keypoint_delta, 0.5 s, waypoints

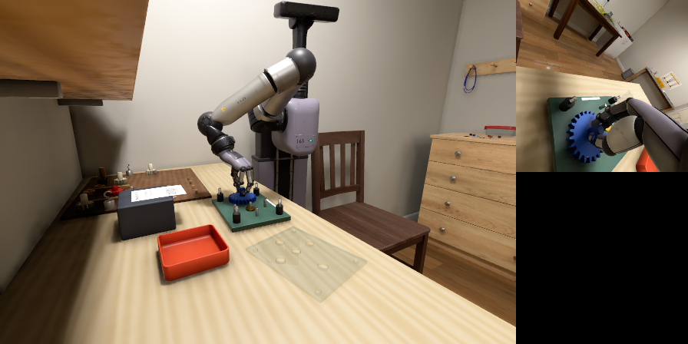R -45 213 631, 0 100 0, 83 0 -56, 8, tips 12 29 104, 21 48 105, 4 50 105, -8 36 47. Base. Camera 1043, 0 25 97, 100 0 0

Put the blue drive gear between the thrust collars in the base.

R498479502495500501503500495t501498500i500502499m500502499r500499501 B500500500
